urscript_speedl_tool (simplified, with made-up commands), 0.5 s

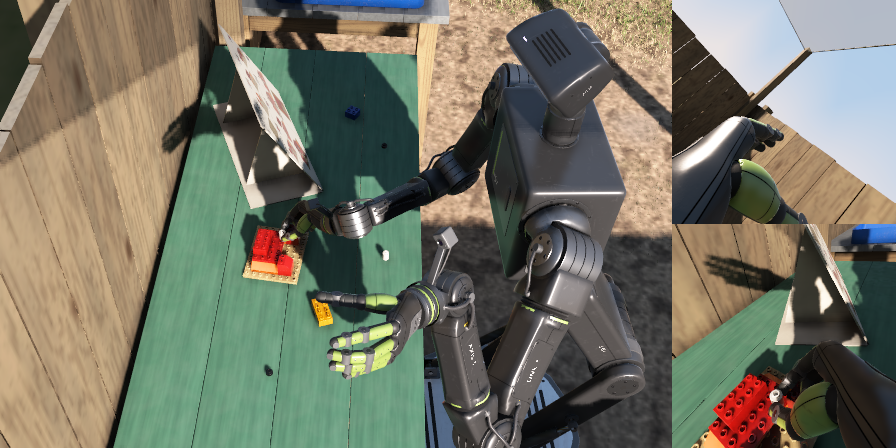R -97 1457 1280, -67 73 -11, -17 -1 98, 3, tips 15 35 124, 16 60 125, 7 45 63, -10 43 56, -22 42 51. L 8 890 629, -98 -16 -11, -16 35 92, 96, tips 15 12 123, 21 -106 124, 4 -106 125, -13 -107 122, -28 -104 102. Base. Camera 1512, 1 74 67, 100 -2 0

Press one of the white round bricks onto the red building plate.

right: speedl(in_tool([-0.007, 0.003, 0.009, 0.00, 0.00, 0.00]), a=5)
right: rq_move(255)
right: set_thumb([0.000, 0.000, 0.000])
right: set_index([0.000, 0.000, 0.000])
right: set_middle([0.000, 0.000, 0.000])
right: set_ring([0.000, 0.000, 0.000])
right: set_little([0.000, 0.000, 0.000])
left: speedl(in_tool([0.000, 0.000, 0.000, 0.00, 0.00, 0.00]), a=5)
left: rq_move(0)
left: set_thumb([0.000, 0.000, 0.000])
left: set_index([0.000, 0.000, 0.000])
left: set_middle([0.000, 0.000, 0.000])
left: set_ring([0.000, 0.000, 0.000])
left: set_little([0.000, 0.000, 0.000])
set_base([0.000, 0.000, 0.000])
